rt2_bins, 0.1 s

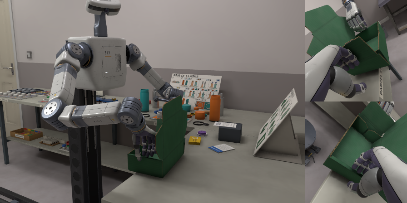R 521 -294 885, 1 1 -100, -12 99 1, 29, tips 15 24 124, 21 69 126, 4 67 125, -13 70 122, -27 71 110. L 466 12 891, 16 -34 -93, -38 84 -38, 44, tips 15 -17 124, 21 -76 125, 4 -76 125, -12 -77 122, -27 -78 109. Base. Camera 1060 -1052 1280, -53 82 -20, 84 55 0

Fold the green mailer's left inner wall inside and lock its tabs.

0 128 128 128 128 128 128 168 128 128 128 128 128 128 128 128 128 128 128 128 128 128 128 130 120 130 134 130 119 139 128 128 128 128 128 128 128 128 128 128 128 128 128 128 128 128 128 128
